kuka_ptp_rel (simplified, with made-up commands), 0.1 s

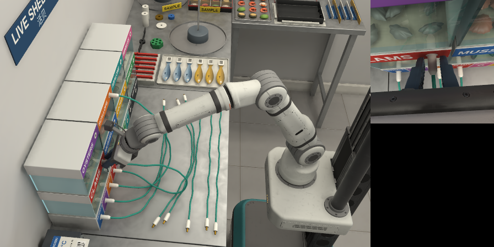R joints -23 28 77 -23 40 35, 744 227 196, 64 0 -76, 1 -100 0, 23. Torso joints 377. Base. Camera 423 950 1181, 6 -68 -73, -99 -10 1

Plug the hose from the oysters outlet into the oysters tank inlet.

PTP_REL {A1 -0.11, A2 -0.44, A3 -0.08, A4 0.13, A5 0.50, A6 -0.15}
